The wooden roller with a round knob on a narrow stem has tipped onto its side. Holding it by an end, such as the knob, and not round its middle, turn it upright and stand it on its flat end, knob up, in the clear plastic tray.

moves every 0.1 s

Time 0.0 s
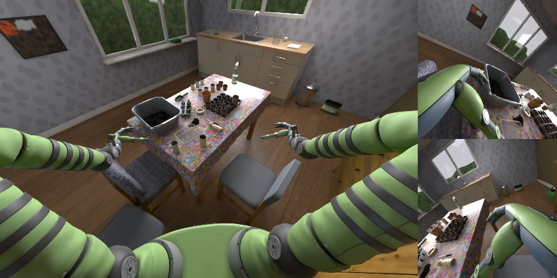C547 R584633389445556562574499567118t515472641i523610644m506610644e594529280 L404633383553544573582498442118t515527641i523390644m506390644e398533274

R500499499t500501500 L500499499
R493499507499499499500t500506502i500494500m500494500
R482500519498496497500t500511502i500488500m500488500
R469502534497494495500t500511504i500488500m500488500
R461504544496492493500t500512501i500488500m500488500
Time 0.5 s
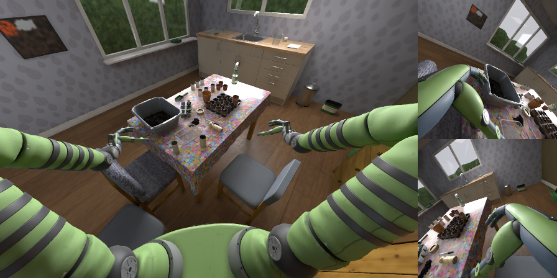C547 R578634397444560558571498570099t515484645i523598644m506598644e593529285 L404633383553544573582498442118t515527641i523390644m506390644e398533275

R456507549495491492500t500509499i500488500m500488500
R454509550495490492500t500505498i500488500m500488500
R454512551495490492500t500505500i500489500m500489500
R455514551495491492500t500506501i500495500m500495500
R455516551495491492500i500497500m500497500
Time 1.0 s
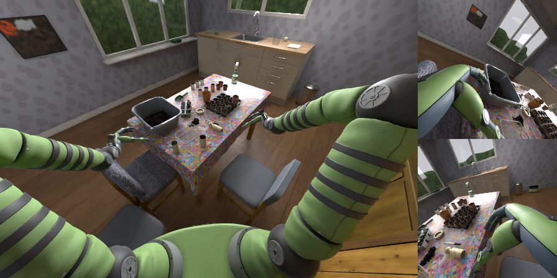C547 R558639418445571544560496580074t515494645i523582644m506583644e585534304 L404633383553544573582498442118t515527641i523390644m506390644e398533274

R455517550496491492500t500507499
R455518550496491492500t500502500m500498500
R456520550496491491500t500509502i499491499m500495499
R456521549495491491500t500503501i500499500m500499500
R456523549495490491500t500510502i500495499m500498499
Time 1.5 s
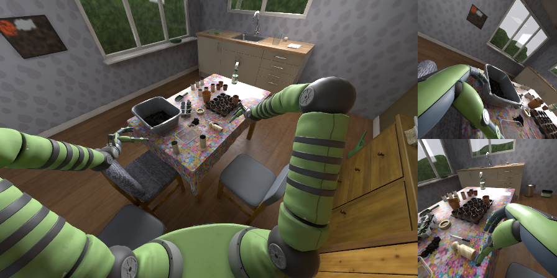C547 R539649439449580531547496588061t515502646i523577644m506579643e570544324 L404633383553544573582498443118t515527641i523390644m506390644e398533274

R457525548495491492500t500498499i501505500m500502500
R457526547496491492500
R458528545496491492500
R459530543496491493500
R464531537496492493500
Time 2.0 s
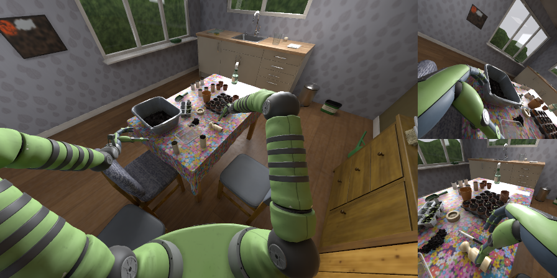C547 R521662458456588517533498594065t515501645i523581643m506580643e556563342 L404633383553544573582498442118t515527641i523390644m506390644e398532274

R469530531497493494500
R475526523498494495500
R482524516498495496500
R489518508
hold
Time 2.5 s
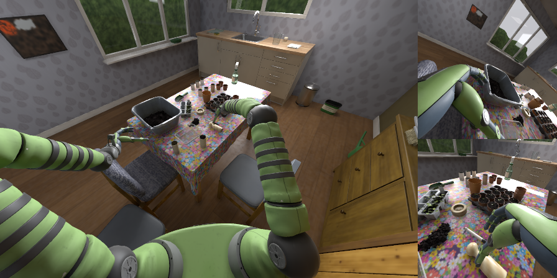C547 R512673466461591510526500597065t515501645i523581643m506580643e549581351 L404633383553544573582497442118t515527641i523390644m506390644e398532274

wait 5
R501498499
hold
R501498499
hold
hold
R495511499500500499500t500503500i500497500m500497500
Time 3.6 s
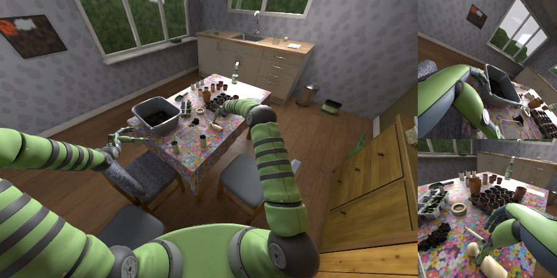C547 R512673466461591511526500597065t515501645i523581643m506580643e549581351 L404633383553544573582497442118t515527641i523390644m506390644e398532274

R489523499t500505501i500495501m500496501
R483533499t500505500i500495500m500496500
R483533500500501499500t499500500i499500500m500500501
R485530500t500512502i499493499m500496499
R488525501t500501500i500498500m500498500
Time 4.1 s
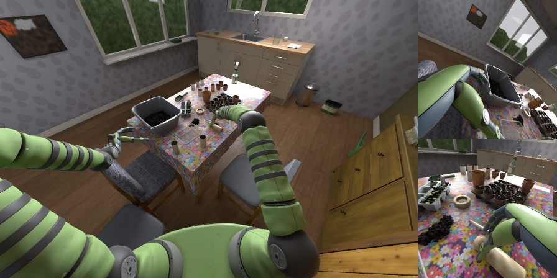C547 R506686467462592511527500596048t515511647i523573643m506575643e542589353 L404633383553544573582497442118t515527641i523390644m506390644e398532274

R492519501t500509501i500494499m500496499
R494513501t500496499i500501500m500499500
R497507500
R499503499
Rm500501501
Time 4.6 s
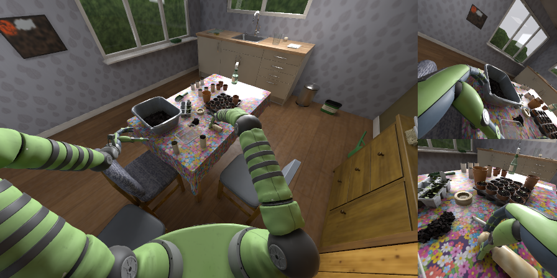C547 R504691467462592511527500596050t515508646i523573643m506573643e539594355 L404633383553544573582497442118t515527641i523390644m506390644e398532274

Rm500502501
hold
Rt500503500i500498500m500498500
R501501500t500505500i500496500m500496500
R501501501t500505500m500496500
Rt500505500i500496500m500496500
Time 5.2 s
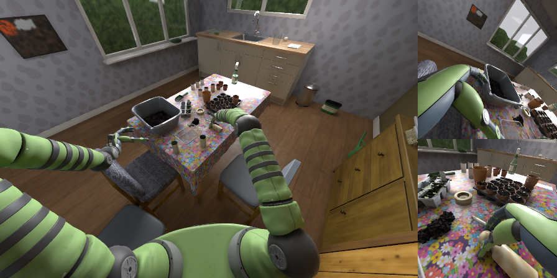C547 R504691468462592511527500596041t516514646i523570643m506569643e539595355 L404633383553544573582497442118t515527641i523390644m506390644e398532274

Rt499500500i500496501m500501501
Rt499501500i500501500m500501500
Rt500511501i500495498m500497499
Rt501523501i499489496m500494498
Rt502528500i498484495m500491497
